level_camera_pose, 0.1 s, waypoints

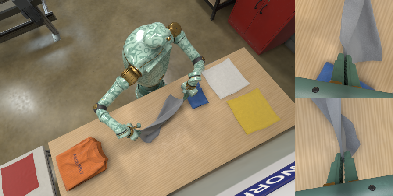R -170 1188 196, 37 92 12, 58 -13 -80, 5. L 174 1188 447, -21 92 -33, -61 14 78, 3. Base. Camera 2189, -9 93 36, 100 9 0
R457797299537592512558487420005 L544797362479592467439514578003 B500500500

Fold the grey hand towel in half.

R465797299538592510555486418007 L549797364478592468442514580000 B494493482
